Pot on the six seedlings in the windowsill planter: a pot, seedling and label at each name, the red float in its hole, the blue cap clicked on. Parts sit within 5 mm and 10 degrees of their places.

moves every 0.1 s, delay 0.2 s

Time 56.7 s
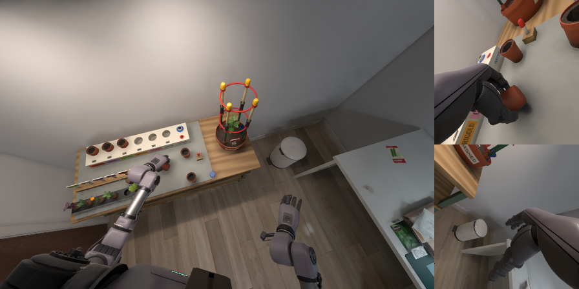C566 R582688248555583511512479597096t515488623i526605624m505606625r484606622l460602603e566630140 L417719311486599509450501413044t515487624i523428625m505427625r488458556l472461551e405646210

L500500500r500501500l500501500
Li500499500m500499500
Lt500501500i500499500m500499500
Lt500503500i500497500m500497500
Lt500506500i501492500m500492500r500501503l500501502
Lt500507500i501488500m500489500r500501505l500501505
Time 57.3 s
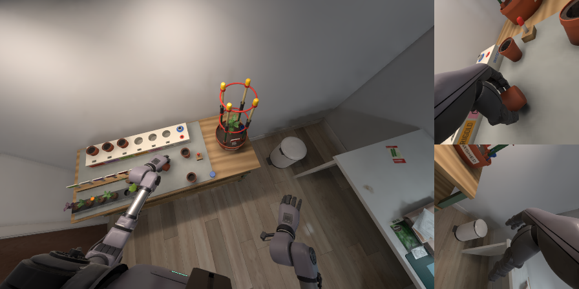C566 R582688248555583511512479597096t515488623i526605624m505606625r484606622l460602603e566630140 L417719311486599509450501413049t515490625i523426626m505425626r488458556l472461551e406646210

Lt500509500i501487500m500488500r500501505l500501506
Lt500508500i501489500m500489500r500501506l500501505
Lt500504500l500500504
Lr500500504
Lt501498500
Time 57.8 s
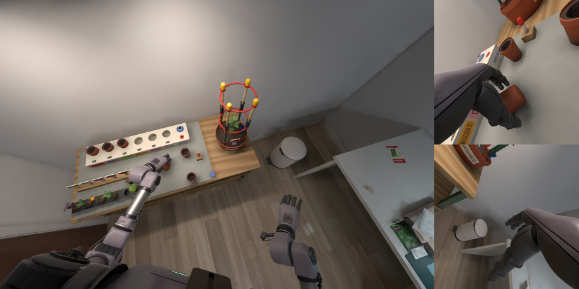C566 R582688248555583511512479597096t515488623i526605624m505606625r484606622l460602603e566630140 L417719311486599509450501413077t514501625i525409626m505408626r489460564l473463558e406646210

hold
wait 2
L499499501499500499500
L498498501498499496500
L496497503496499492500
L494497503495500489500
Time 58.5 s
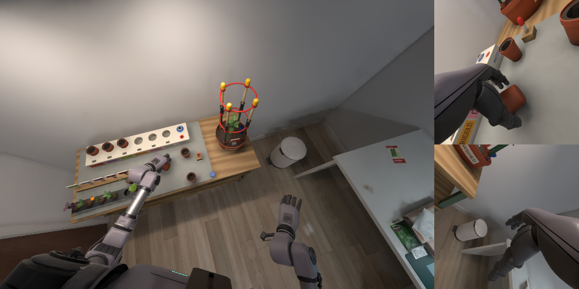C566 R582688248555583511512479597096t515488623i526605624m505606625r484606622l460602603e566630140 L417719312488599508451501413076t515499625i525408626m505407626r489460566l473462559e404646211

L492496504494500487500
L492496503492500486500
L493497503492500486500
L494498503492500486500
L494500502492500486500
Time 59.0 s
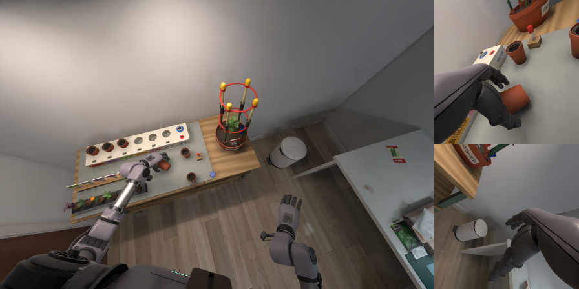C566 R582688248555583511512479597096t515488623i526605624m505606625r484606622l460602603e566630140 L415717313510599497451502413076t515499625i525408626m505407626r489460566l473462559e393640219

L494500502492499485500
L495501503492499485500
L495502502493500486500
L496503502493500486500
L496503502492499486500
